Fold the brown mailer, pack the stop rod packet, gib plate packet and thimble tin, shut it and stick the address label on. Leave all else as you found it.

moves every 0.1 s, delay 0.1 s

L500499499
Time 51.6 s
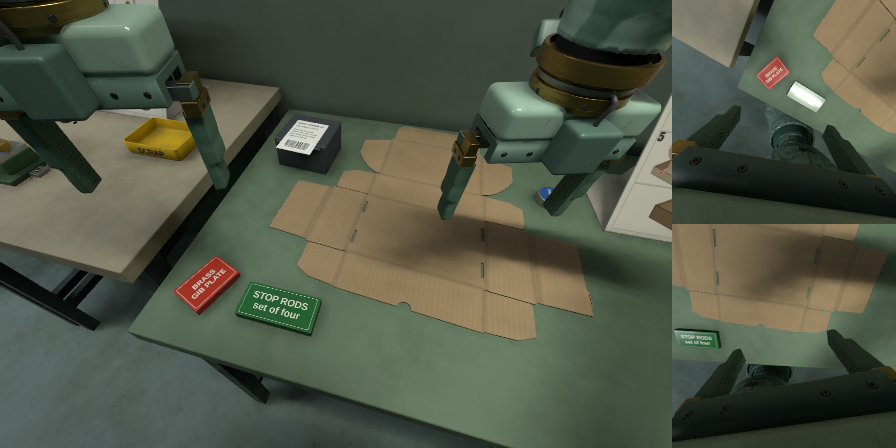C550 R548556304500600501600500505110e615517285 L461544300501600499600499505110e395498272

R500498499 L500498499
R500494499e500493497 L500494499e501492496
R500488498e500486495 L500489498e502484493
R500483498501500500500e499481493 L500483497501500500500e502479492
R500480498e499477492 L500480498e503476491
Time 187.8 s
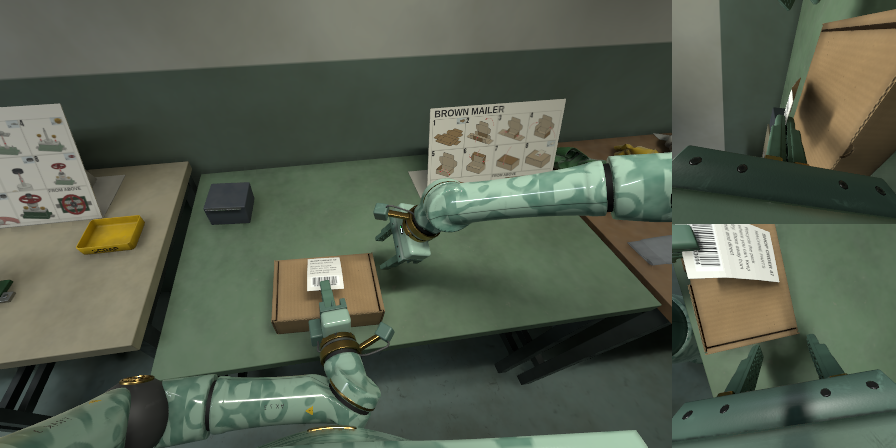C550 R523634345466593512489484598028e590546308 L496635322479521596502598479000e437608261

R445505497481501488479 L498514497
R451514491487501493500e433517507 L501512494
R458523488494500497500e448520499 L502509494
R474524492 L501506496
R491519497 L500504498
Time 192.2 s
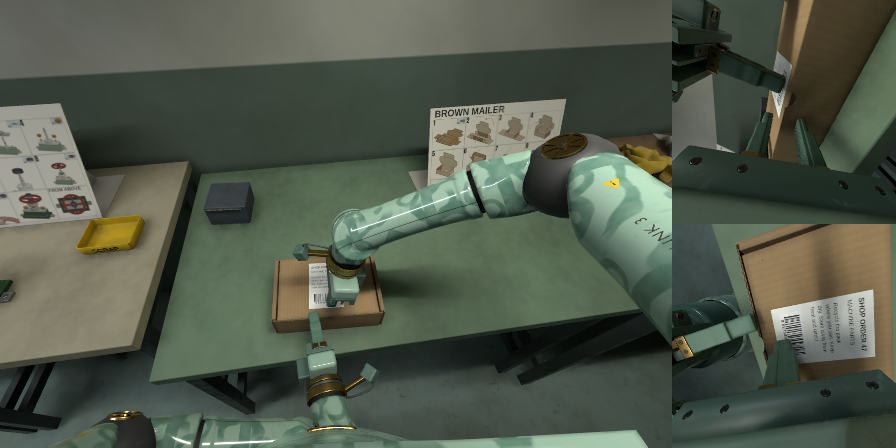C550 R500646318480597489489509599000e568550312 L490649309480521596502598479030e435611252

hold
R502482502500500499510 L489482492500500500508e484498499
R506466504500500499517 L477464484500500500520e467496495
R518466504 L467459481e459494492
R532475503499500500517 L465463483e460492491
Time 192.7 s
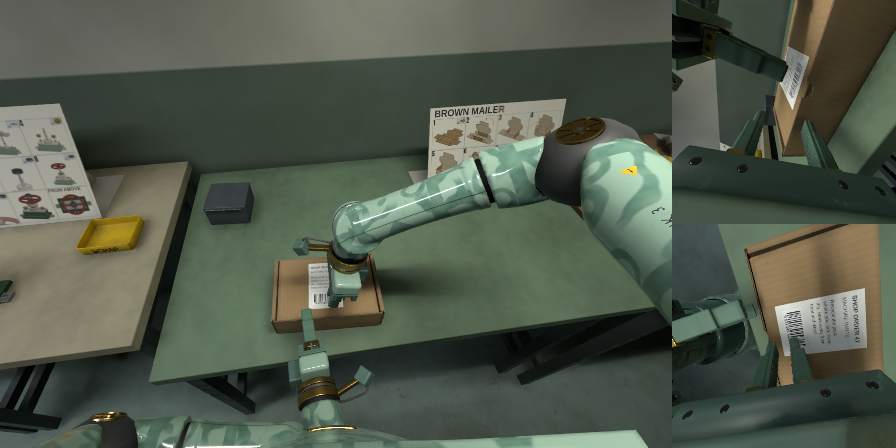C550 R502637319481597489489509599017e573542312 L484639305480522596503598478050e423610250

R540481503 L477477490
R542483503500500500516 L491491497
R543485501500500500500 L499498500501499501500
R539486501
R524491501
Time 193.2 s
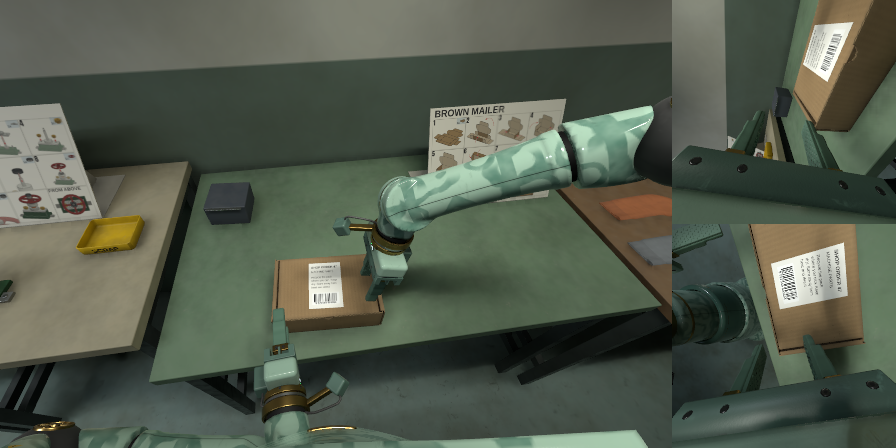C550 R523628320480597489489509599050e594535307 L476631302479521596502598479050e417608248

R509497500
hold
hold
hold
hold
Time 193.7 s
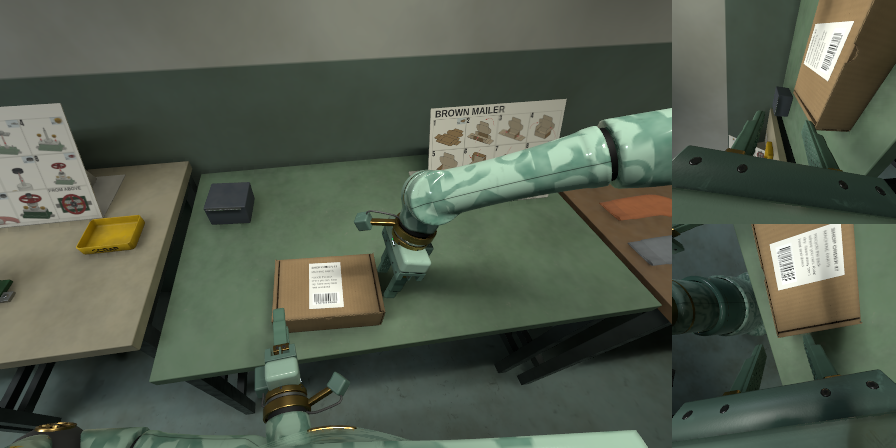C550 R527626321481597488489510599050e596535306 L476631302479521596502598479050e417608248

R500500500 L500500499
R500500501
L500500499
hold
hold
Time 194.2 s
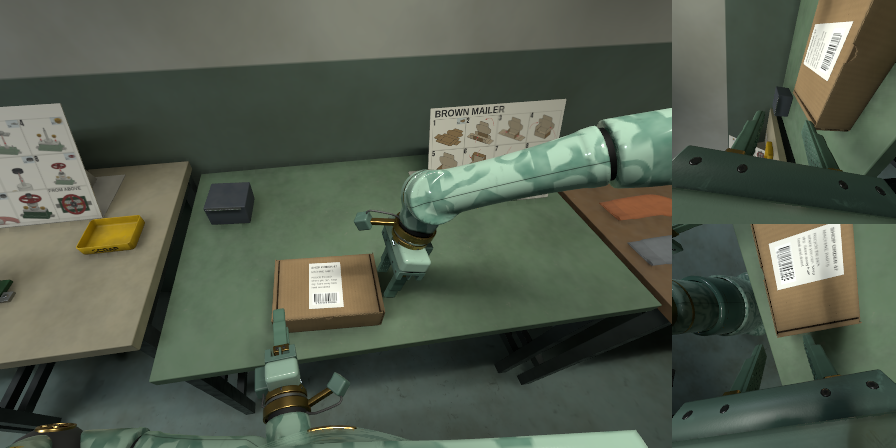C550 R527626321481597488489510599050e596535306 L476631302479521596502598479050e417608248

R486506511500500500484e481503508 L507507502500500500494
R471511523500500500468 L515515504500500500489
R464514529 L517518506
R464514529500500500489 L517518506500500499494
R464515527 L518518506
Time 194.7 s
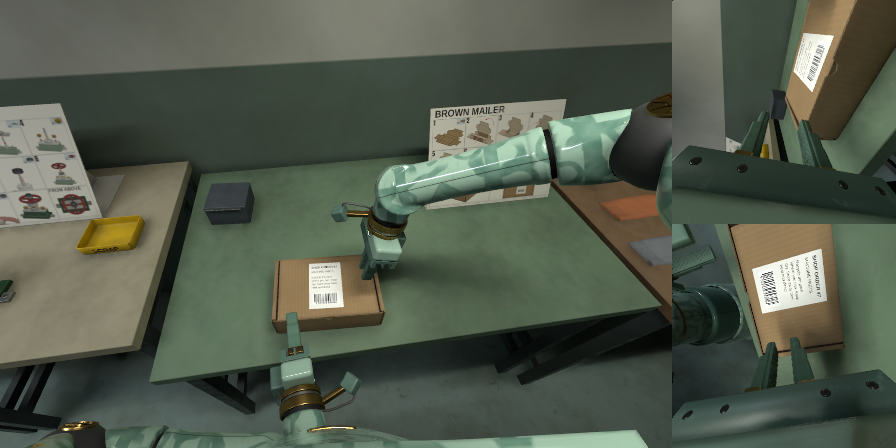C550 R514632332481597487489511599004e580541311 L483638304479521596502598479033e425610249

R464516525500500500495 L518518505500501500497
R464522519 L515516506
R467527512 L512515506
R480525505 L508512506
R493519501 L504510506
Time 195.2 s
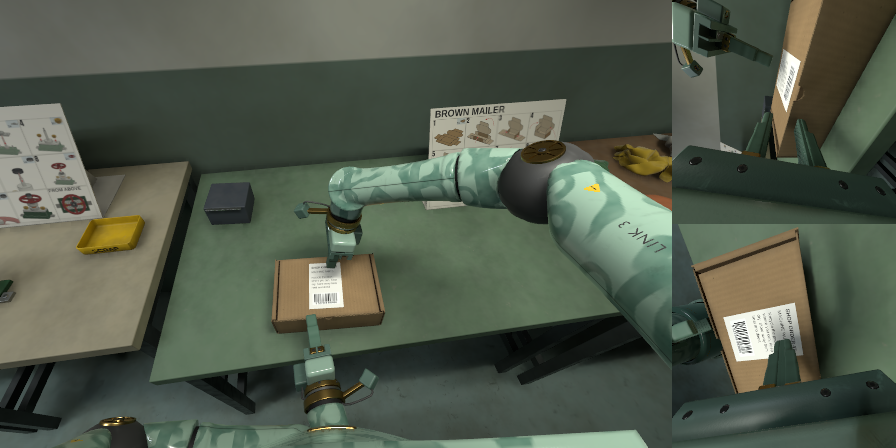C550 R498644340482597486489512599000e560555311 L490647307479520596502598480030e434611250

R499512500 L502506505
R500507500 L501502504
Le501499505
hold
hold
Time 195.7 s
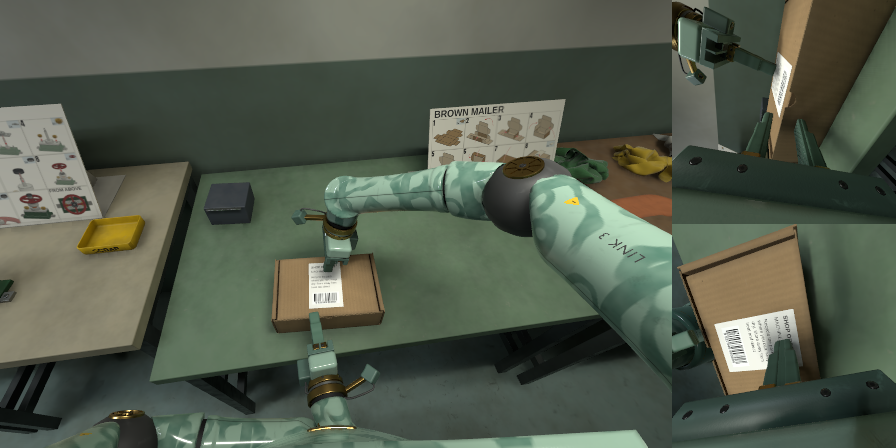C550 R498646341481597487489511599000e559557311 L490649309480521596502598479030e435611253

hold
L499500501
hold
R501504497
R501504491
R502503485
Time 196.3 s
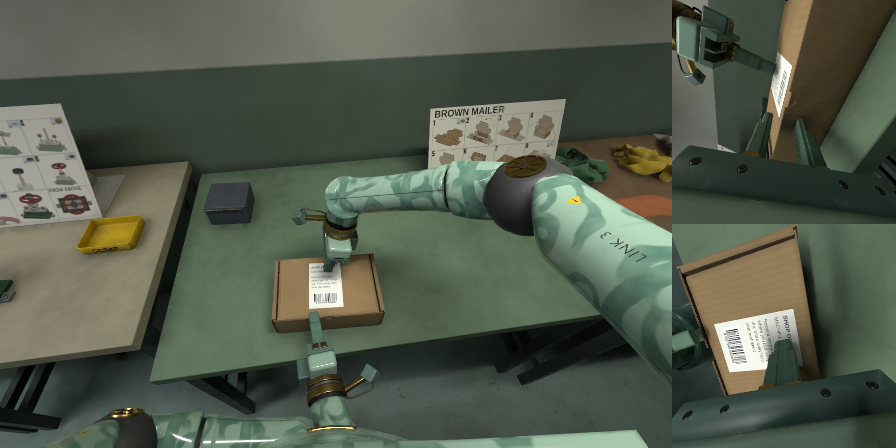C550 R498646340481598488489510599000e560556311 L490649309480521596502598479030e435611252

R502503480499500500500
R502502480
R502502481
R502502482
R502502483
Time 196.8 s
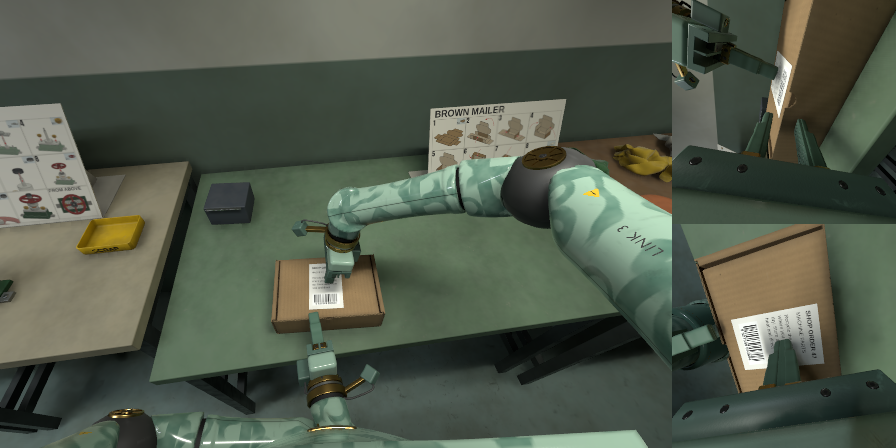C550 R499646332481597489489509599000e564554311 L490649309480521596502598479030e435611252

R503501482
R502501482
R502501483
R502501484
R502501484
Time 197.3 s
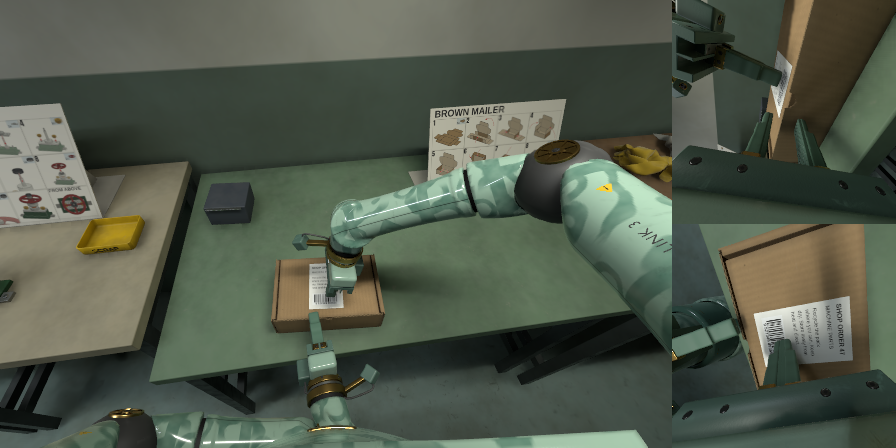C550 R500646323481597488489510599000e567552312 L490649309480521596502598479030e435611252

R501501484
R501501488
R501501494
hold
hold
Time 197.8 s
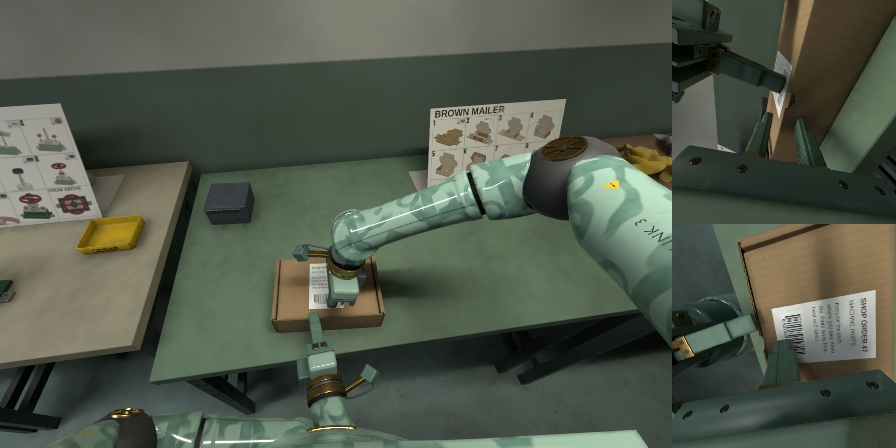C550 R500647319481597488489510599000e568551312 L490649309480521596502598479030e435611252

R502482501500500500510 L489482492500500500508
R507466503500500500517 L477464484500500500520
R519465505 L467458481
R531475503499500500517 L465463483e460492492
R539481503 L477478490
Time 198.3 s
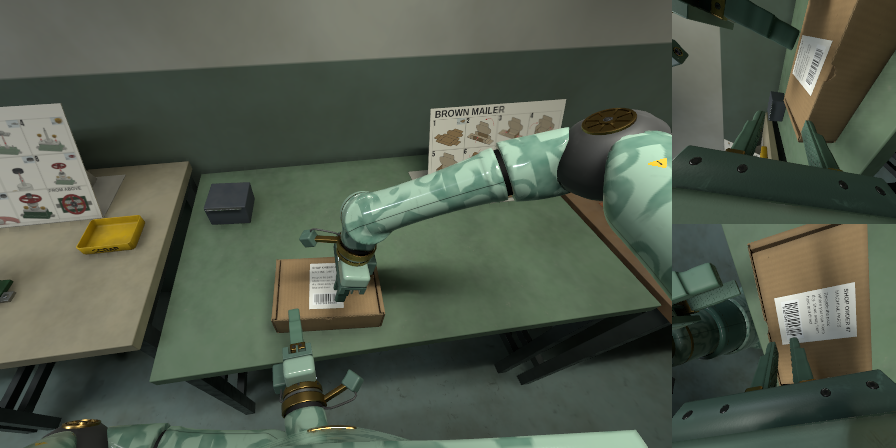C550 R508634320481597488489510599034e578542312 L479633303480522596502598478050e419609249

R542483503500500500516e537483491 L492492497
R543484503e536483489
R539486501
R524492500
hold
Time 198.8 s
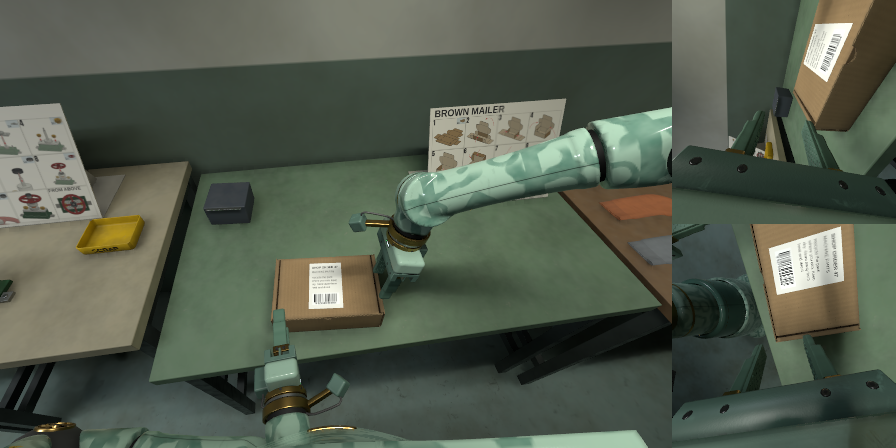C550 R527627321480597488489510599050e595535306 L476631302480521596502598479050e416608248

hold
hold
R500499500
hold
hold
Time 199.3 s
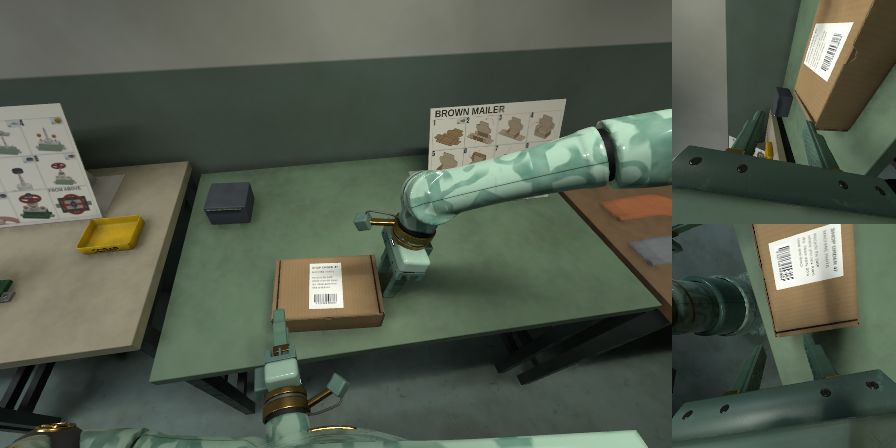C550 R527626321481597488489510599050e595535306 L476631302480521596502598479050e417608248

R500500500
hold
hold
hold
hold
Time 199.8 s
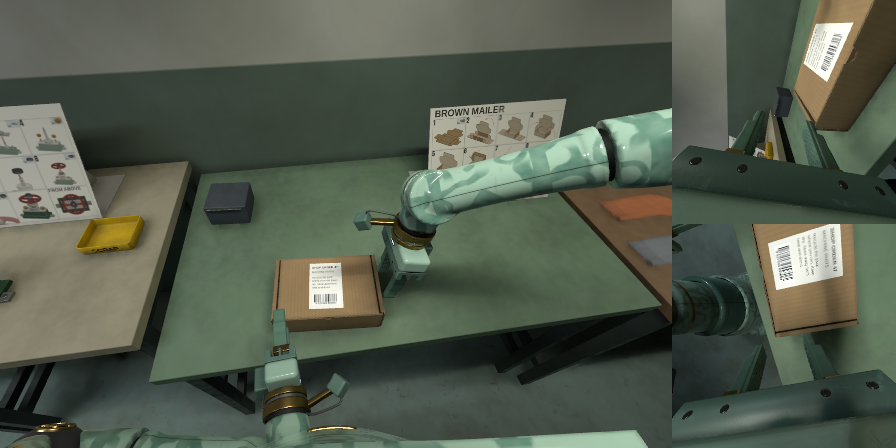C550 R527626321481597488489510599050e595535306 L476631302480521596502598479050e417608248

hold
hold
hold
hold
hold
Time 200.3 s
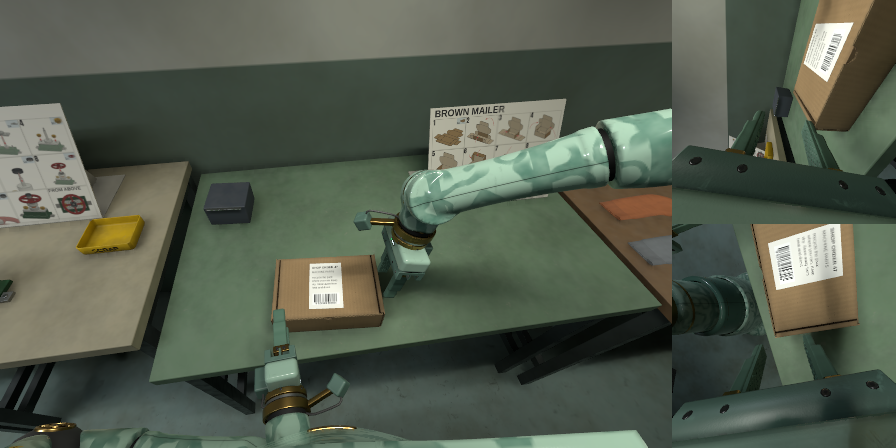C550 R527626321481597488489510599050e596535306 L476631302480521596502598479050e417608248

done
